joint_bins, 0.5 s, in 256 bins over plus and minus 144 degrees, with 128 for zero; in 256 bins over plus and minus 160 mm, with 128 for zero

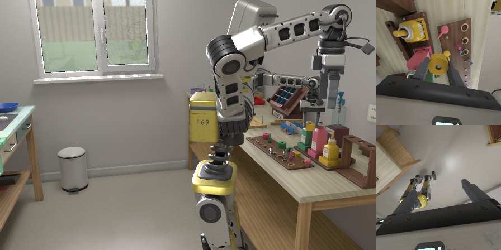R joints 9 137 17 96 141 -105 17, 302 -354 1331, 0 0 -100, 0 -100 0, 110. L joints 109 79 -108 105 -86 90 115, 392 404 1039, 0 0 -100, -100 1 0, 44. Torso joints 475. Base. Camera 105 -1325 1534, -18 94 -28, 98 18 -1

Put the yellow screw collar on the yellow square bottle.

128 128 128 128 128 128 128 255 128 112 126 112 133 126 158 94 127 128 128 128
